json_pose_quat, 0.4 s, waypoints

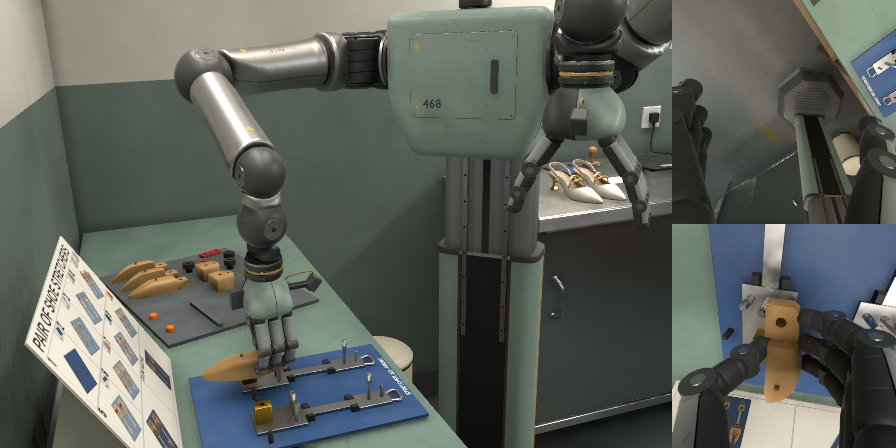R 522 -207 921, -5 -8 -100, 55 83 -10, 21, tips 0 -20 144, 23 20 146, 0 19 146, -23 20 146. L 498 256 1207, 0 0 -100, 0 -100 0, 126, tips 0 76 145, 23 -74 147, 0 -74 147, -23 -74 147. Base. Camera 1325 354 1429, -85 -45 -29, -45 89 -4
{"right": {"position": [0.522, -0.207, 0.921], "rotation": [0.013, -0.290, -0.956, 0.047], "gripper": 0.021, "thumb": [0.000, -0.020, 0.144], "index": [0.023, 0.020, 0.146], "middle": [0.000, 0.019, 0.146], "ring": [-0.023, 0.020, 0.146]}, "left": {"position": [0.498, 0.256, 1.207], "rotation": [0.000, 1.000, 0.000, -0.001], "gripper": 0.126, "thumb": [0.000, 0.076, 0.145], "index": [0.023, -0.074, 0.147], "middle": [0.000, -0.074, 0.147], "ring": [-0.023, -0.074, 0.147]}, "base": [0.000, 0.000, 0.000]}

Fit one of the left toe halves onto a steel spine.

{"right": {"position": [0.522, -0.207, 0.917], "rotation": [0.012, -0.294, -0.954, 0.047], "gripper": 0.006, "thumb": [0.000, 0.000, 0.136], "index": [0.023, 0.008, 0.142], "middle": [0.000, 0.007, 0.142], "ring": [-0.023, 0.007, 0.141]}, "left": {"rotation": [0.000, 1.000, 0.000, 0.000]}}
